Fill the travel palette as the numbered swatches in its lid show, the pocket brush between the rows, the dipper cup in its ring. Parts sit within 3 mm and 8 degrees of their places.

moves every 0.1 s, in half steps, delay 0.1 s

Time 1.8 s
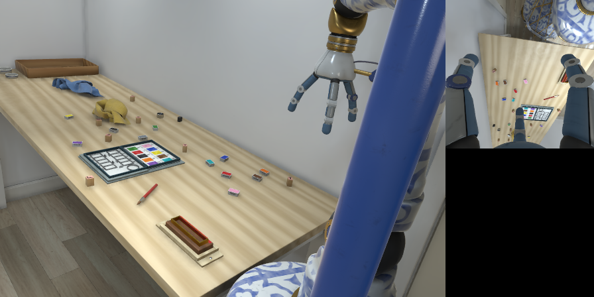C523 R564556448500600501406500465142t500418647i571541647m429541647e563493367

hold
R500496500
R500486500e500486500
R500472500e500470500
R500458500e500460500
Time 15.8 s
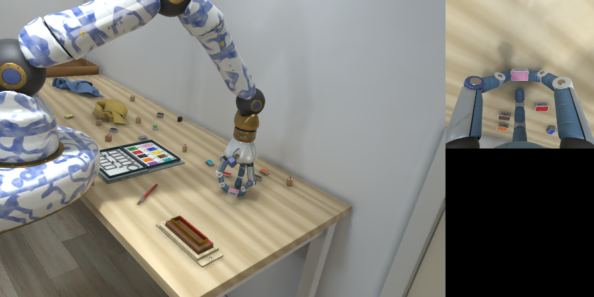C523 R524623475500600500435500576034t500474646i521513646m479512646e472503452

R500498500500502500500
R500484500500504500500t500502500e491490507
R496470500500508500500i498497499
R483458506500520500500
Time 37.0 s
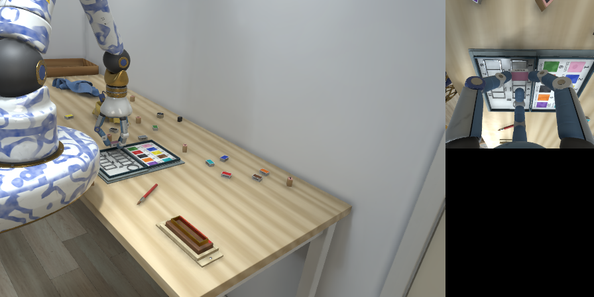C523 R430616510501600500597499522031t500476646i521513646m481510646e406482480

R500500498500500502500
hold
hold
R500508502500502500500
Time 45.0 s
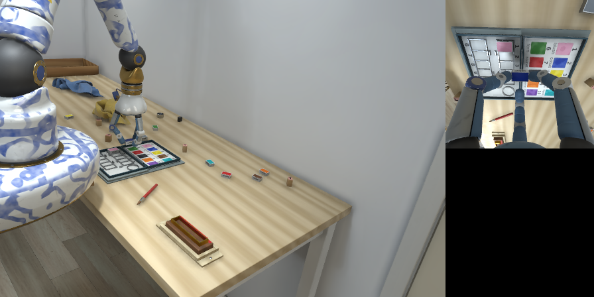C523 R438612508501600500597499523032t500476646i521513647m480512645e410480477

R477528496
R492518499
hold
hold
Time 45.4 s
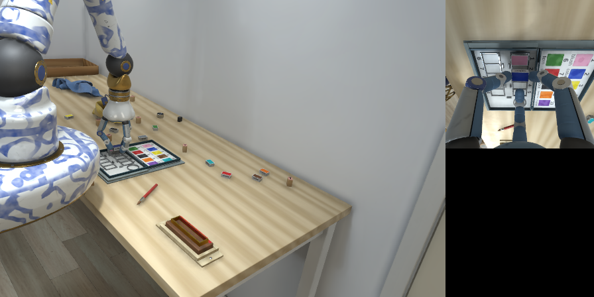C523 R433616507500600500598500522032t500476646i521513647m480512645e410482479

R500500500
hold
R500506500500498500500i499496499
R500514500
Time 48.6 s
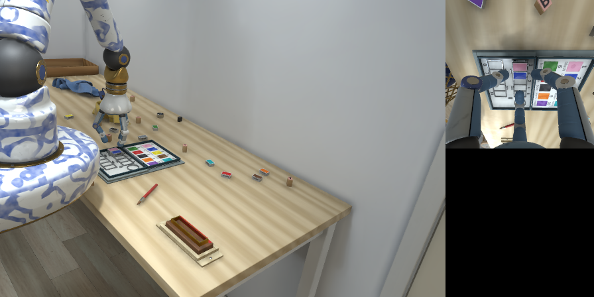C523 R427611514500600500597500523044t500470646i527515647m475515646e403480478

R433494575500492500500e444524520
R432500579500492500500e446530524
R432500579500492500500
R432500579500492500500
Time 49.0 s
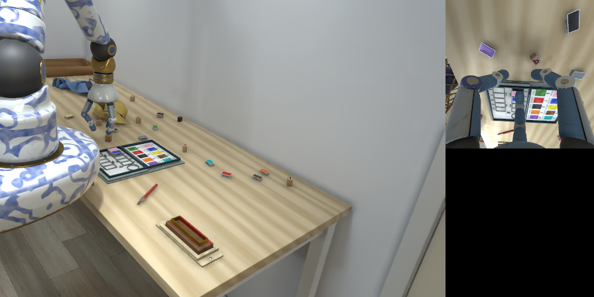C523 R412610531500600499596500529044t500470646i527515647m474515647e392487483

R432500577502492500500
R432502579502490500500
R432502579502490500500
R432500579502492502500
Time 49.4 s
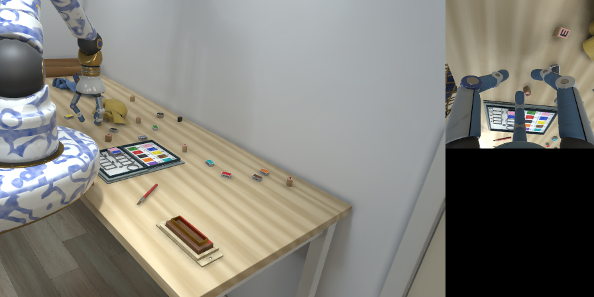C523 R397610549501600499593500536044t500470646i527515647m474515647e384496488

R432500577502492502500
R432500577502492502500
R434502577500492500500
R437504575500492500500
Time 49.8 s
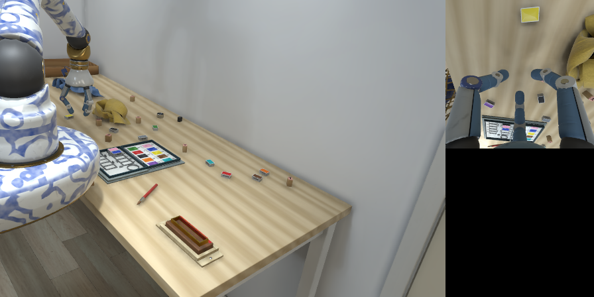C523 R381610565501600499591500541044t500470646i527515647m474515647e379510495

R446512566502494502500
R457518553502494502500
R473524533502496502500
R488526517
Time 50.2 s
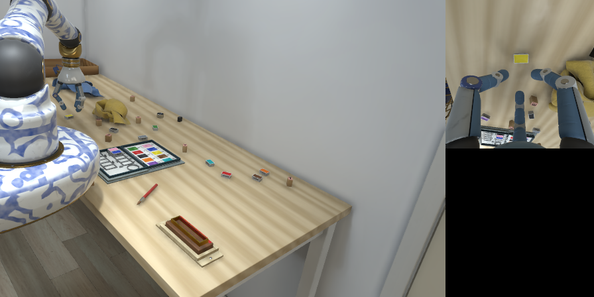C523 R371614577501600499589500545044t500470646i527515647m474515647e379526501

R497516506
hold
hold
hold
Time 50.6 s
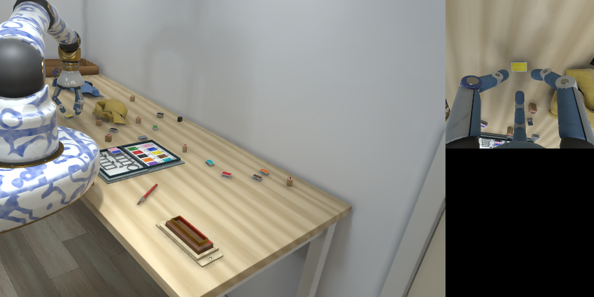C523 R371616578500600499589500545044t500470646i527515647m474515647e380528501

R496510502502498500500
R492520503502496500500
R494524503
R498522502t500502500i497498500m502499500
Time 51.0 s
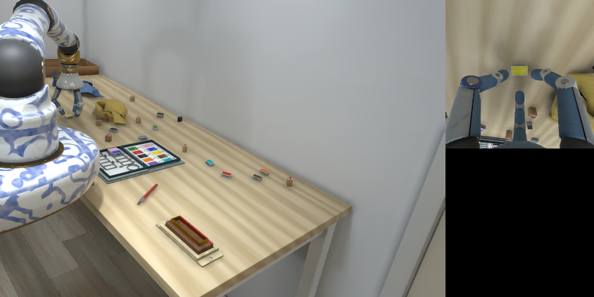C523 R370620578500600500588500547044t500470646i527515647m474515647e379531502

R500516500t500505500i495497500m504498500
R500510500
R500504500t500504500i496498500m504498500
Ri496498499m503498499
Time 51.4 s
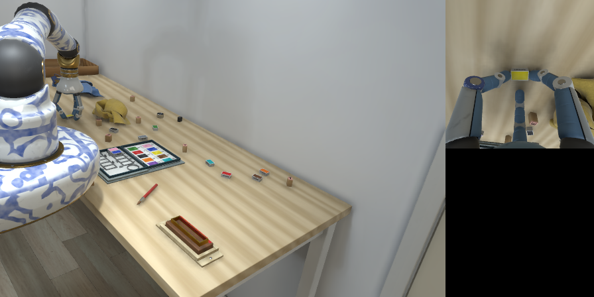C523 R369622578500600500588500547035t500475646i522513647m478513647e379533502

hold
Rt500502499i497497498m503498499
R500498500i497497499
R500486500i498497499
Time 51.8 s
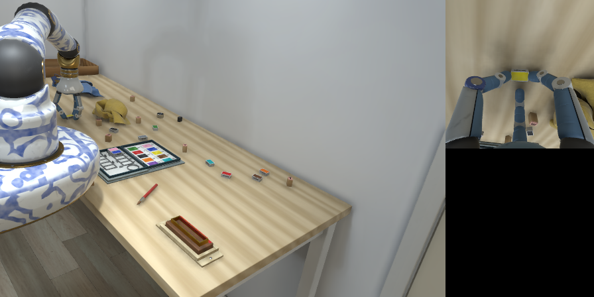C523 R369622578500600500588500547032t500475646i520513646m481511646e379533502

R504470496
R512458485500502500500
R525452471500506500500
R541458453500506500500e495412470
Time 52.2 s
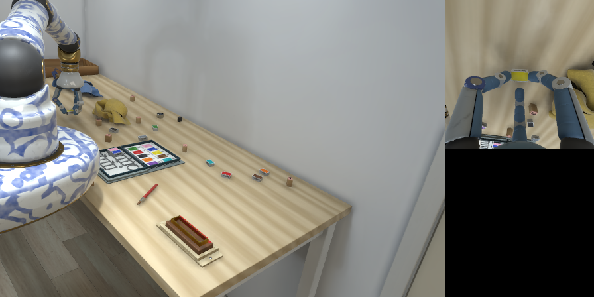C523 R372614575500600501589500545031t500475646i521513646m482511645e379522500

R556470436500506500500e498410466
R563484427498506500500
R567494425498508500500
R570498422498508500500
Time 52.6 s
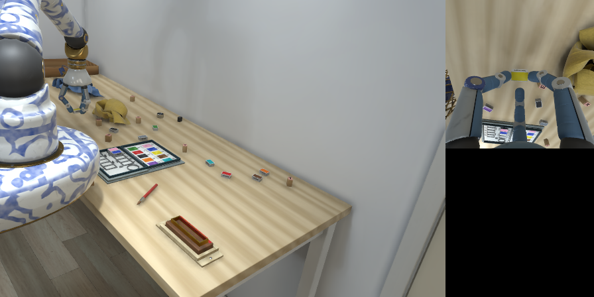C523 R386610560499600501592500540031t500475646i521513646m482511645e381503492

R570498422498508498500
R568498423498506498500
R568500423500506498500
R566500423500508500500
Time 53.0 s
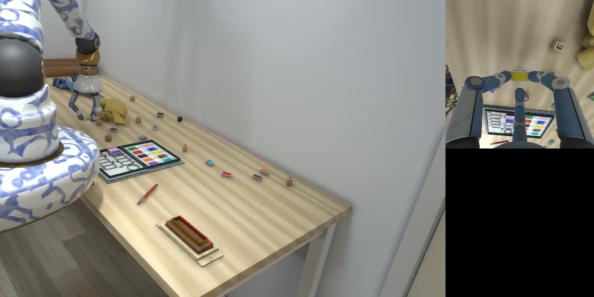C523 R401610543500600501594500535031t500475646i521513646m482511645e387492486

R567498425498508500500
R567498425498506498500
R567500425498506498500e532472479
R566500423498508500500e534476480
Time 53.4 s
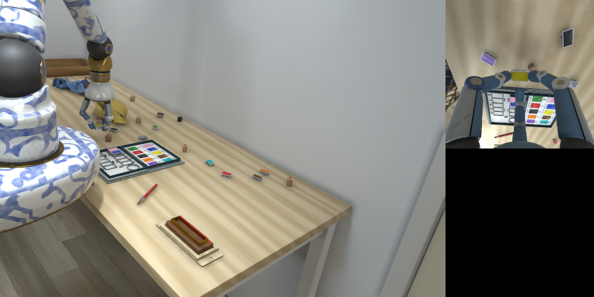C523 R416610527500600501595500530031t500475646i521513646m482511645e396484481

R569498425498508500500
R567500427498508500500
R563502429498506500500
R554510440500506498500
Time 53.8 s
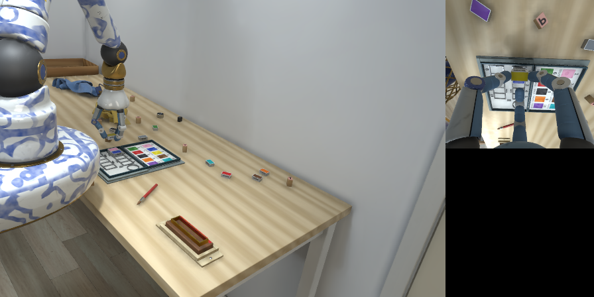C523 R431611510499600501597500525031t500475646i521513646m482511645e406479476

R541520453500506498500
R525526471
R512526485498502500500
R503516494
